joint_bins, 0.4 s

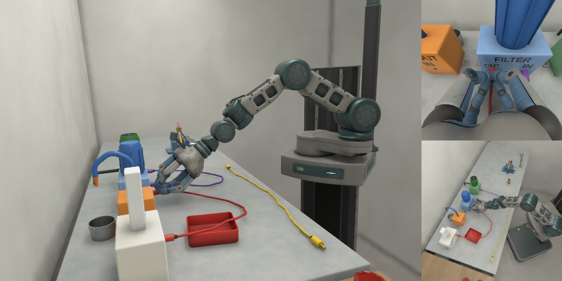R joints -70 118 50 82 -9 -6 128, 603 -306 57, 65 -49 -59, -76 -31 -57, 6, tips 0 -9 157, 10 0 158, 0 15 157, -14 0 157. Torso joints 582. Base. Camera 1236 365 391, -79 -58 -21, -58 81 -6

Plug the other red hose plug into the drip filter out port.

131 128 118 139 123 128 124 53 128 113 130 145 128 131 128 141 130 114 128 130 129 128 128 128
